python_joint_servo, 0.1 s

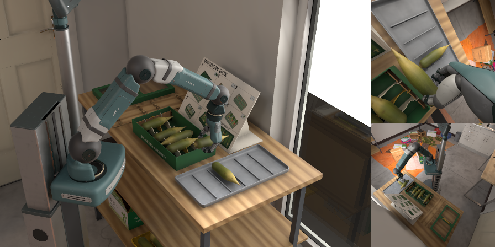R joints -39 34 91 68 73, 418 333 994, -63 23 -74, 55 -54 -64, 33, tips 16 23 124, 23 72 125, 6 70 125. Torso joints 655. Base. Camera 772 -1388 2199, -20 82 -54, 97 24 0
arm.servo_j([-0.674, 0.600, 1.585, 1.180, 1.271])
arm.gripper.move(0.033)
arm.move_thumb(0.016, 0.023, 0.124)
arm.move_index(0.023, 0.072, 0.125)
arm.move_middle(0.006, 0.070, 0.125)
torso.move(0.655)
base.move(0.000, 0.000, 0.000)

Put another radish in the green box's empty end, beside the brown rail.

arm.servo_j([-0.702, 0.587, 1.585, 1.103, 0.904])
arm.gripper.move(0.018)
arm.move_thumb(0.018, 0.050, 0.115)
arm.move_index(0.022, 0.056, 0.121)
arm.move_middle(0.006, 0.056, 0.120)
